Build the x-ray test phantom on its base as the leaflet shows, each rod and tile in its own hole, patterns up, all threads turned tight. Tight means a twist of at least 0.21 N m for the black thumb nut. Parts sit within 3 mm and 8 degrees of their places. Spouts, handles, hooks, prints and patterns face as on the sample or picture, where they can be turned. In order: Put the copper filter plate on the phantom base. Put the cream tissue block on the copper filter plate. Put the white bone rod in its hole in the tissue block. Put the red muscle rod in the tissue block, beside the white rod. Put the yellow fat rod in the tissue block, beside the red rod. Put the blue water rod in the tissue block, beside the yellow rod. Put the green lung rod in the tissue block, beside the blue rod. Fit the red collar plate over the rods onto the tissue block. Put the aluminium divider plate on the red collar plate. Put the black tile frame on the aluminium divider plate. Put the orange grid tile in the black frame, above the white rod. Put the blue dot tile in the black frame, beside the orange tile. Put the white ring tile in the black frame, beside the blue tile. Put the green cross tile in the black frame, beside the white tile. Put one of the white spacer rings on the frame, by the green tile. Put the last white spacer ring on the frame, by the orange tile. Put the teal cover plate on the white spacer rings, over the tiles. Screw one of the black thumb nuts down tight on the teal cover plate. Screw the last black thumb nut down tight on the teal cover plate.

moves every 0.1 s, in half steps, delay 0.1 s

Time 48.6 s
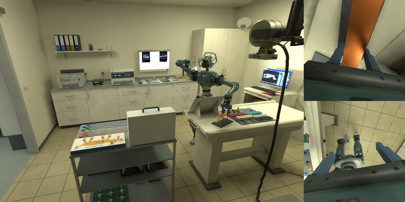C519 R628613830499600500438500579110e610572902 L709692664499600500443500582051e756622721

L500508500
L500508500
L500508500
L500508500
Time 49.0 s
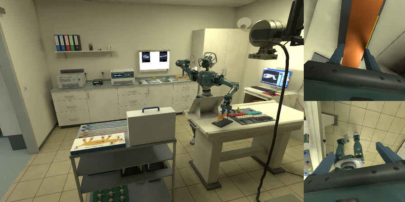C519 R628613830499600500438500579110e610572902 L709694664499600500443500582051e756623721

L500508500
L498508501
L498508501
L500506500
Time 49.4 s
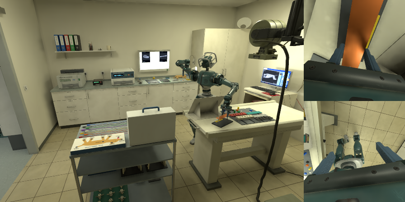C519 R628613830499600500438500579110e610572902 L709697664499600500443500582051e755624721

hold
hold
hold
L500520500
